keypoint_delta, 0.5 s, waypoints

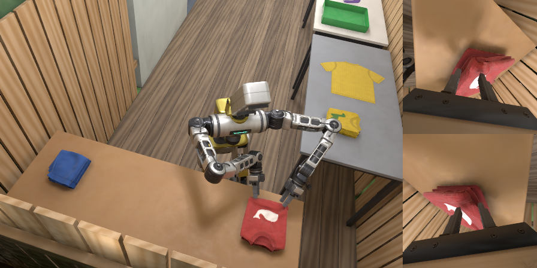R 404 1462 783, 12 74 -66, 43 56 70, 38. L 546 1464 743, -44 75 -50, 0 -55 -83, 41. Base. Camera 2322, 6 78 63, 100 -7 0

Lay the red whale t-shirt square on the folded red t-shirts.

R496479516502504502509508517 L511478511499506504502507517
